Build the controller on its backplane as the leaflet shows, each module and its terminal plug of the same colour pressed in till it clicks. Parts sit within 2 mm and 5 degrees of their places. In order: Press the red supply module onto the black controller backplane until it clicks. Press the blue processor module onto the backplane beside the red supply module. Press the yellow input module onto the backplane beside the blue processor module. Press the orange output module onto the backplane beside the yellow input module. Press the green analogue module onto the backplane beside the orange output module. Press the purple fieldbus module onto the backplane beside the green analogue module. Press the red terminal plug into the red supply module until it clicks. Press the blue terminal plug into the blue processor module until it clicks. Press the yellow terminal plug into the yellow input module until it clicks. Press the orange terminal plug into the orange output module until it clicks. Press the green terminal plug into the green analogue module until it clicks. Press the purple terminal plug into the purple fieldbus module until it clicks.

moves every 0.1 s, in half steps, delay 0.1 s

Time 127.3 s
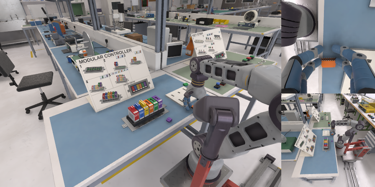C533 R563625400502600501435500576019t518482647i518517647m482524649r482476649e587552310

R499498499m500482495r500516495
R497488500497500503500m500481494r500517495
R487474501492500508500m500480494r500518494
R469458503482500516500m500479493r500519493
R449442503470500524500m500478492r500521493
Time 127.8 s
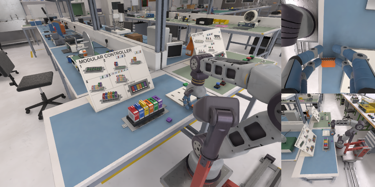C533 R560620400496600495435501576019t518482647i518517647m482524649r482476649e585551313

R432428503459500535500m500477491r500522492
R417424504452502545500m500476491
R405426504446502554500m500476490r500524491
R395434503443504562500m500475490r500525490
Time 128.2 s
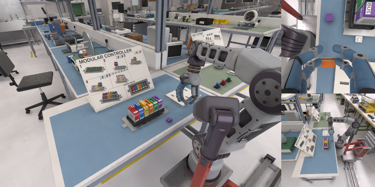C533 R546606399473591469434506575019t518482647i518517647m482523649r482476649e579544330

R387444503442506569500m500474489r500526489
R384460500445510572500m500473488r500527489
R385476499449512574500m500472488r500528488
R400492499459514566500m500472487r500529488
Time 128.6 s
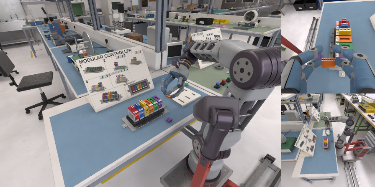C533 R522595398437552442435505575019t518482647i518517647m482523648r482476648e576541347

R419510499467516555500m500471487r500530487
R443520497479514538500m500470487r500531487
R465522499487510524500m500469486r500532486
R483514500494504511500m500468486r500533485
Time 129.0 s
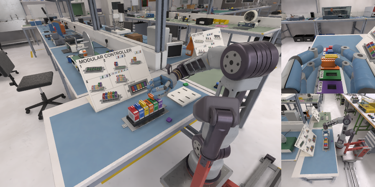C533 R506596398420514441441500581019t518482647i518517647m482523647r482476648e574540356

R494508500m500467485
Rr500534484
Rm500466484r500535483
Rm500465484r500536483
